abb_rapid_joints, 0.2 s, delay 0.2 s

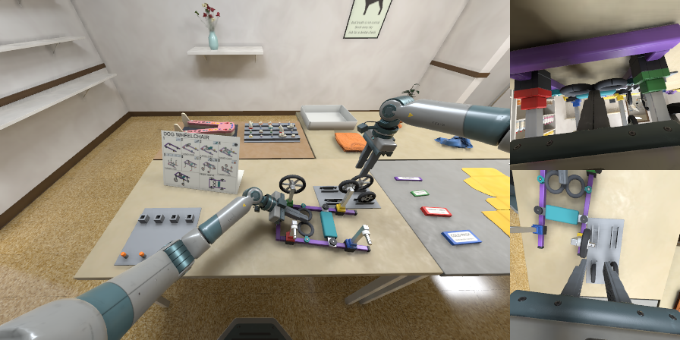R joints 103 53 -112 82 -80 80 -59, 658 -448 227, -1 1 -100, 100 -9 -1, 36. L joints 34 5 -51 78 -100 59 -62, 539 -218 43, -11 -88 -46, 99 -13 1, 0. Torso joints 805. Base. Head 0 43. Camera 137 -1 710, 73 0 -68, 0 -100 0
T_ROB_R: MoveAbsJ [102.8,53.5,-112.1,82.0,-80.4,79.6,-58.8], vmax, fine, tool0;
T_ROB_R: g_MoveTo 36.4;
T_ROB_L: MoveAbsJ [34.1,4.8,-50.6,78.2,-99.8,58.8,-61.6], vmax, fine, tool0;
T_ROB_L: g_MoveTo 0.0;
Set_torso [804.8];
Set_base [0.0,0.0,0.0];
Set_head [-0.1,42.8];

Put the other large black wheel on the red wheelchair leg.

T_ROB_R: MoveAbsJ [93.1,46.2,-109.6,52.7,-77.4,77.7,-84.7], vmax, fine, tool0;
T_ROB_L: MoveAbsJ [34.2,4.7,-50.9,77.9,-100.3,58.8,-61.3], vmax, fine, tool0;
T_ROB_L: g_MoveTo 5.0;
